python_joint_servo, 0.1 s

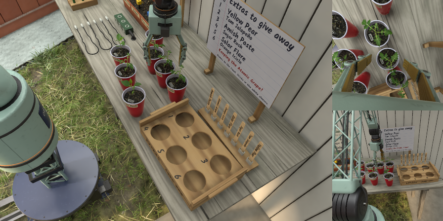R joints 7 36 118 0 26 -67, 686 -82 930, -1 0 -100, 87 -49 -1, 124. Torso joints 145. Base. Camera 290 -800 1672, 29 52 -80, 87 -48 1
arm.servo_j([0.124, 0.629, 2.061, -0.002, 0.459, -1.177])
arm.gripper.move(0.124)
torso.move(0.145)
base.move(0.000, 0.000, 0.000)

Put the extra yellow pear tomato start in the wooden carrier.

arm.servo_j([0.125, 0.628, 2.067, -0.003, 0.446, -1.177])
